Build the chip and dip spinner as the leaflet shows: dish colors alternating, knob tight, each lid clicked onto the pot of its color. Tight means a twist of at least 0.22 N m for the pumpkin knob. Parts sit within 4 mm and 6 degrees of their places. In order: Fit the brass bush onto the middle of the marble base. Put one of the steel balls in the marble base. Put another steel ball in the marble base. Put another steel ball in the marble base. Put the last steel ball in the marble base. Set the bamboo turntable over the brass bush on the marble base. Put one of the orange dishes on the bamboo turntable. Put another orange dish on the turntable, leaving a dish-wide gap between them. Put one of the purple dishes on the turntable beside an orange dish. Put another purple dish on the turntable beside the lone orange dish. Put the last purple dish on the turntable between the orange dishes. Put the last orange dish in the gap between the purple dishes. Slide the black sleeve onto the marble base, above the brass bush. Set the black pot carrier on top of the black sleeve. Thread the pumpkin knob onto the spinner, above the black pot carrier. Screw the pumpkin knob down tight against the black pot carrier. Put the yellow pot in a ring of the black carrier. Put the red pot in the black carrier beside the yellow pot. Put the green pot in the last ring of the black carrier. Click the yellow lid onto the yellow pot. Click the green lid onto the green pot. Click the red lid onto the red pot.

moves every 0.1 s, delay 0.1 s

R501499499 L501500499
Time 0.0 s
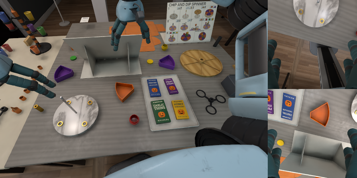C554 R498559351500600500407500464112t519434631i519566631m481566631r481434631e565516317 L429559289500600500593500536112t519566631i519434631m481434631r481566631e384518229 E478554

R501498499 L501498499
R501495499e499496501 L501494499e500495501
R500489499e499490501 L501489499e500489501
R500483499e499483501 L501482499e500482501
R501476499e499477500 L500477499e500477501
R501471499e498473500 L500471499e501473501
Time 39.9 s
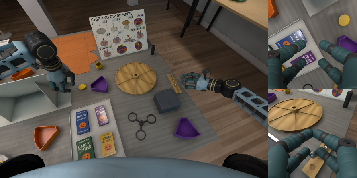C557 R575628354430541559564500577000t519495631i519508630m481515631r481488631e620578250 L421609327480598502517502598020t519518631i519482631m481482631r481518631e381553269 E500557

R499415498i500497499 L492540553515517543500e543519548
R499415499 L492540551516517543500e545520542
R500418499 L492539550518517541500
R499423498 L492536546518516537500
R499435498 L493531539516514530500
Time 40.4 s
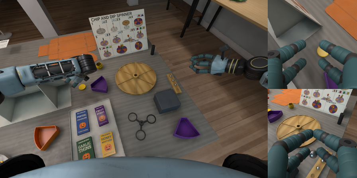C557 R574594354430541559564500577000t519495630i519508630m481515631r481488631e626558247 L417625349433570525537502593020t519518631i519482631m481482631r481519631e398561289 E500557

R499449498 L495523529513511523500
R500468499 L497514518509508514500
hold
R499494498
L499501500501501501500
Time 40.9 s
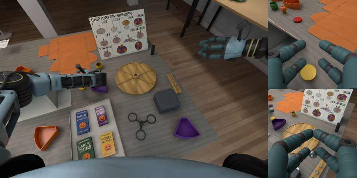C557 R575575354430541558564500577000t519495630i519508630m481515631r481488631e627552246 L415633361421542544549500587020t519518631i519482631m481482631r481519631e409569294 E500557

Rt500502499i500496498
L499500499
hold
Ri500496499
Ri500497499
hold
R498499498
hold
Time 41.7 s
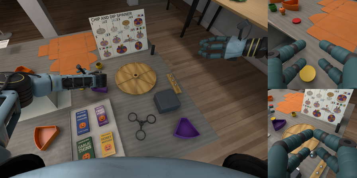C557 R574575353430541558564500577000t519495630i519508630m481515631r481488631e627552246 L415633361421541545550500587020t519518631i519482631m481482631r481519631e410569294 E500557

hold
hold
hold
B500498495
B501493482
B502486464
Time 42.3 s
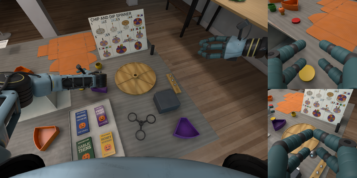C557 R574575353430541558564500577000t519495630i519508630m481515631r481488631e627552246 L415634361421541545550500587020t519518631i519482631m481482631r481519631e409569294 E500557

B502480448
R505501499 B502475437
B503472431
B503472431
B502475436
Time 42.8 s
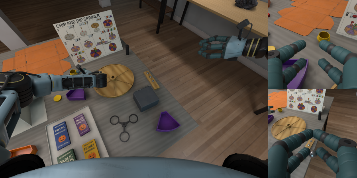C557 R574575353430541558564500577000t519495630i519508630m481515631r481488631e625552248 L415633361421541545550500587020t519518631i519482631m481482631r481519631e406569292 E500557

B502479447
B502485462
B501492480
B501496487
B504493480
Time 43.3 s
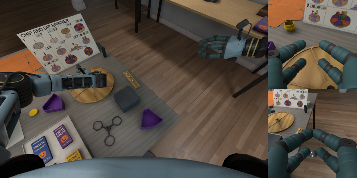C557 R573575353429541558564500577000t519495630i519508630m481515631r481488631e626552246 L414633361420540545550500587020t519518631i519482631m481482631r481519631e408569294 E500557

B508485463
B511478447
B514473436
B515471431
B514471432
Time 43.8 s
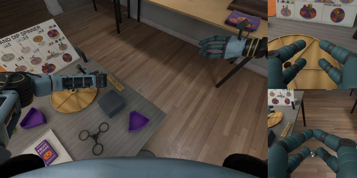C557 R574575354430541558564500577000t519495630i519508630m481515631r481488631e625552248 L415633362421541545550500587020t519518631i519482631m481482631r481519631e406569291 E500557

B512474439
B510480452
B507487468
hold
hold
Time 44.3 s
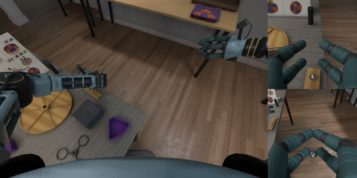C557 R573575353429541558564500577000t519495630i519508630m481515631r481488631e625552246 L414633361420540545550500587020t519518631i519482631m481482631r481519631e407569293 E500557

hold
hold
hold
hold
hold
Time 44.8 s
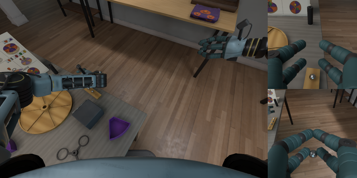C557 R574575353430541558564500577000t519495630i519508630m481515631r481488631e627552246 L415633361421541545550500587020t519518631i519482631m481482631r481519631e410569294 E500557

hold
L498502498
L497514499
L496527499
L496536499
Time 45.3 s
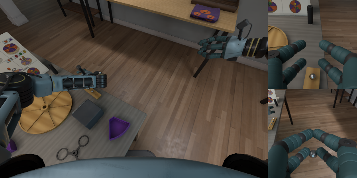C557 R574575353430541558564500577000t519495630i519508630m481515631r481488631e627552246 L414635361421541545550500587020t519518631i519482631m481482631r481519631e410570294 E500557

L497536499
L498525499
L499514499
L500505498
R499499498
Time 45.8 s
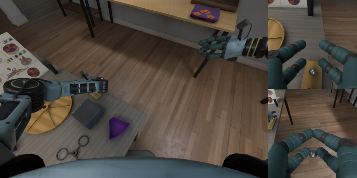C557 R574575353430541558564500577000t519495630i519508630m481515631r481488631e627552246 L413646361420540545549500587020t519518631i519482631m481482631r481519631e415576294 E500557

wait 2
L499500500
L500503500
L501505500
L501506499
L500507499
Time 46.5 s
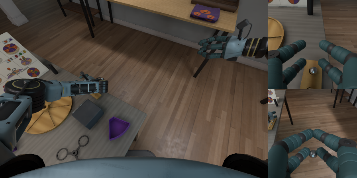C557 R574575353430541558564500577000t519495630i519508630m481515631r481488631e627552246 L414647362421541545550500587020t519518631i519482631m481482631r481519631e415577294 E500557

L500507499
L499507499
L499506499
L499506499
L500507499
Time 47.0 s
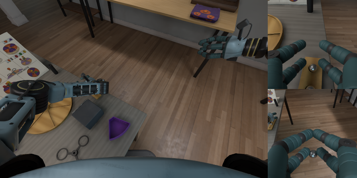C557 R574575353430541558564500577000t519495630i519508630m481515631r481488631e627552246 L414650362421541545550500587020t519518631i519482631m481482631r481519631e417579294 E500557

L500507499
L500507499
L499506499
L499504499
hold
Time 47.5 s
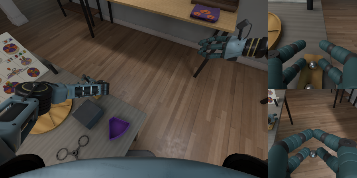C557 R574575353430541558564500577000t519495630i519508630m481515631r481488631e627552246 L414653362421541545550500587020t519518631i519482631m481482631r481519631e419580294 E500557

L499500499
hold
hold
hold
hold
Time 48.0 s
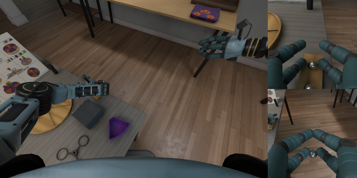C557 R574575353430541558564500577000t519495630i519508630m481515631r481488631e627552246 L414653362421540545550500587020t519518631i519482631m481482631r481518631e419581294 E500557

hold
Lt500495500i500505500m500505500r500496501
Lm500506500r500496500
Lt500495500i500505500r500495500
Lt500495500i500505500m500501499r500494500
